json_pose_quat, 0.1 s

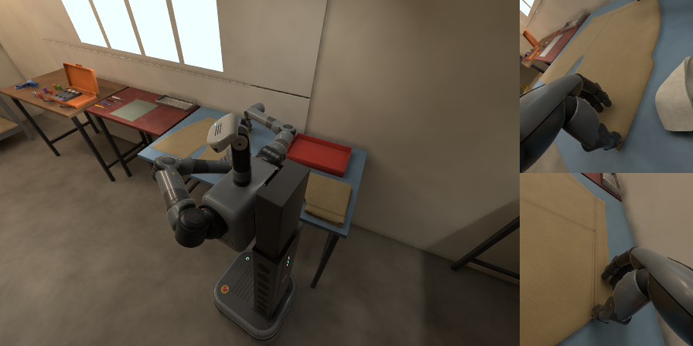R 547 -691 21, 0 1 -100, 96 -29 0, 47, tips 17 15 124, 26 78 125, 6 78 125, -15 79 121. L 371 -290 26, -1 0 -100, -91 41 1, 47, tips 17 -15 124, 26 -78 125, 6 -78 125, -15 -79 121. Base. Camera -307 439 965, 39 -60 -70, -83 -55 1
{"right": {"position": [0.547, -0.691, 0.021], "rotation": [0.005, -0.804, -0.594, -0.004], "gripper": 0.047, "thumb": [0.017, 0.015, 0.124], "index": [0.026, 0.078, 0.125], "middle": [0.006, 0.078, 0.125], "ring": [-0.015, 0.079, 0.121]}, "left": {"position": [0.371, -0.290, 0.026], "rotation": [0.005, 0.544, -0.839, -0.001], "gripper": 0.047, "thumb": [0.017, -0.015, 0.124], "index": [0.026, -0.078, 0.125], "middle": [0.006, -0.078, 0.125], "ring": [-0.015, -0.079, 0.121]}, "base": [0.000, 0.000, 0.000]}

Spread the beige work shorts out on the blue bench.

{"right": {"position": [0.547, -0.692, 0.019], "rotation": [0.004, -0.804, -0.594, -0.004], "thumb": [0.017, 0.014, 0.124], "ring": [-0.016, 0.079, 0.121]}, "left": {"position": [0.371, -0.289, 0.023], "thumb": [0.017, -0.014, 0.124], "index": [0.027, -0.078, 0.125], "ring": [-0.016, -0.079, 0.121]}}
